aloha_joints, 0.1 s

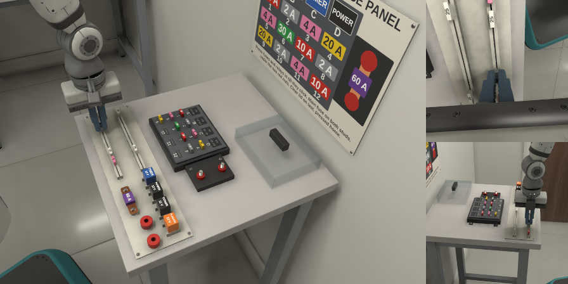R joints 1 26 136 -1 18 108, 420 -10 32, 0 0 -100, -95 33 0, 4. Torso joints 485. Camera 153 -598 626, 51 46 -73, 70 -71 5
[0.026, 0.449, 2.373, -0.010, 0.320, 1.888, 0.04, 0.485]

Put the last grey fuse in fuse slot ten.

[0.058, 0.403, 2.339, -0.008, 0.400, 1.854, 0.00, 0.485]
